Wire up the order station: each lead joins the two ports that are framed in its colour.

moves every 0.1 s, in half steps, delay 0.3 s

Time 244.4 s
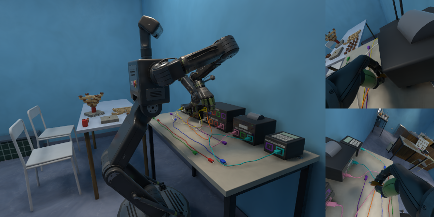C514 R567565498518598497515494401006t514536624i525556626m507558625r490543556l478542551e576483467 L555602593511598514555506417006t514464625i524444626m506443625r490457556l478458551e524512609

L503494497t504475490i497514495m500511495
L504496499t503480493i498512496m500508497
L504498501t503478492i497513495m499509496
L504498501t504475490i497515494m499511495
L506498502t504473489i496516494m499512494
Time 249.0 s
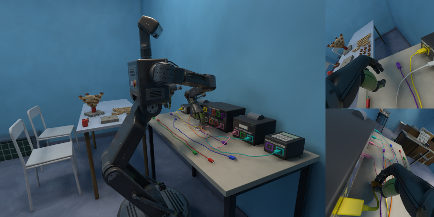C514 R566600545519598496513493401006t514536624i525556626m507558625r490543556l478542551e564528506 L505588621504599512556507417024t515473624i524434625m506434625r490459566l479461560e474504640

R503498499
hold
hold
hold
hold
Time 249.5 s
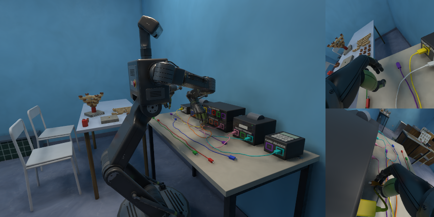C514 R569601546519598496513493401006t514536624i525556626m507558625r490543556l478542551e563531505 L505588621504599512556507417024t515473624i524434625m506434625r490459566l479461560e474504640

L501498496
L501496496
L499496496
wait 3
R510500497499502502500
R520500498e498508499
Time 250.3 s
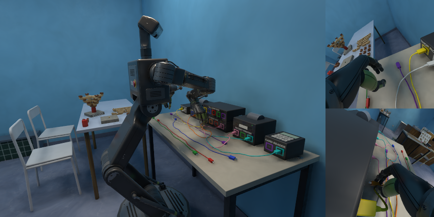C514 R569601546519598496513494401006t514536624i525556626m507558625r490543556l478542551e563531505 L506588621504599512556507417024t515473624i524434625m506434625r490459566l479461560e475504640

R525498502e496512499
R523498506e494508504
R519498506
R513498504
R508496503
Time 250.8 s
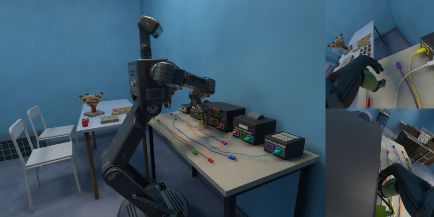C514 R573601547518598495512493401006t514536624i525556626m507558625r490543556l478542551e563533505 L506588621504599512556507417024t515473624i524434625m506434625r490459566l479461560e475504640

R502496501
R501494503
R501494503
R504496501
hold
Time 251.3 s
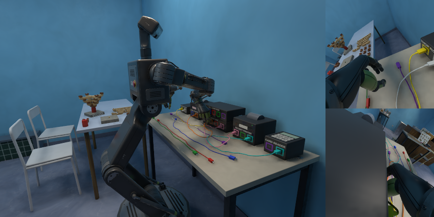C514 R576600548518598496513493401006t514536624i525556626m507558625r490543556l478542551e562532506 L505588621504599512556507417024t515473624i524434625m506434625r490459566l479461560e474504640

R508498501
hold
R508498503
hold
hold
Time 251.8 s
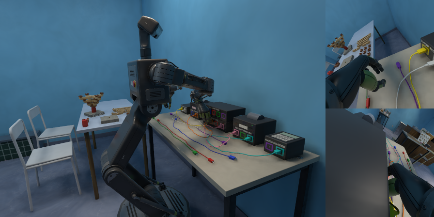C514 R576600548517598495512493401006t513536624i525556626m507558625r490543556l478542551e562532507 L505588621504599512556507417024t515473624i524434625m506434625r490459566l479461560e475504640

R508496503
R511494506
R512494508
R513494511
R515494511
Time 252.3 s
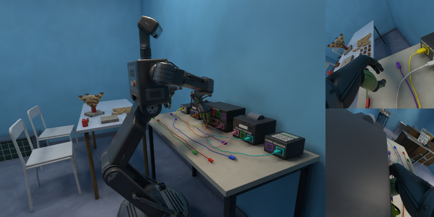C514 R576600549517598495513493401006t513537624i525556626m507558625r490543556l478542551e562532507 L505588621504599512556507417024t515473624i524434625m506434625r490459566l479461560e475504640

R513496511e491506508
R515496507e494512500
R515496505503500497500
R516496503
R516496503
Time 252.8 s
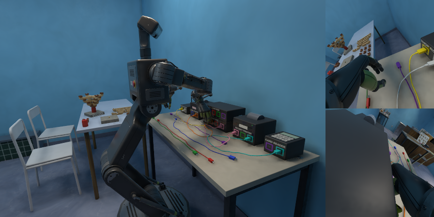C514 R577600550516598495512493401006t514538624i525558627m507559626r490543556l478542551e560533509 L505588621504599512556507417024t515473624i524434625m506434625r490459566l479461560e475504640

hold
hold
R506496500501500498500t504521491i496485494m499488494r500500501l500500501 L501500496500494500500t500501500i500499500m500499500
R497498497500500500500t503509496i498494497m499495497r500498503 L500500494500488500500
R495498496t502495500i499505499m500504499r500499505l501498505 L498500489500480500500
R495496496t501491500i499509499m500508500r500498506l501497507 L491500482501474498500
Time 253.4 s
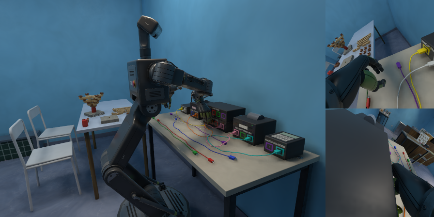C514 R578600550516599495512493401005t513538624i525558627m507559626r490543556l478542551e560534508 L505588621504599512556507417024t515473624i524434625m506434625r490459566l479461560e475504640

R495488496t501490501i500509499m500508500l501498506 L487500481501472498500
R491478495t501490501i500506500r500500502l500499504e508478501 L486500480501472498500
R485466489500502500500t501493501i500501500m500501500r500500502e516462497 L488502479501472498500
R479456480500506500500t501495500r500500502e521454488 L490502480501472498500
R471442461502518501500t501500500r500500502e531442477 L491502478501474498500
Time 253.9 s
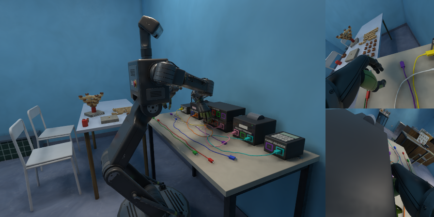C514 R577599550516599495512493401019t514531624i524565625m506565625r490541562l479539557e561534507 L504589618503599513571507430026t515473624i524433625m506433625r490459566l479461560e477505639

R467434440502530501500t500503500r500500502e539434460 L489502477500474500500
R467436423502534501500e541440446 L487502475500472500500
R469444416502534501500t499501500i500501500m500501500e538440439 L486502474501472498500
R474460413500534500500e528432442 L485502476501472498500e502508501
R481476413499536502500e522432446 L487502477501472498500
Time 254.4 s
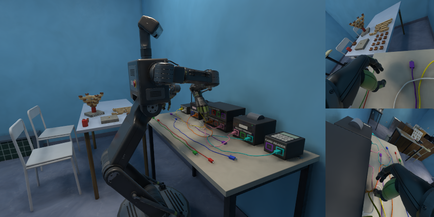C514 R571586542516599494500494400026t516525624i524566625m506566625r490541565l478539559e569520501 L501590613500599514587506451026t515473624i524433625m506433625r490459566l479461560e480507639

R484490410501538503500e522456427 L485504476501472498500
R486490404502538501500e521466420 L487500477501474498500
R486496398500538500500e517468413 L487500475501474498500
R488498399502536501500e512476407 L487500475501472498500
R484502397502536501500e507492397 L486502474501472498500
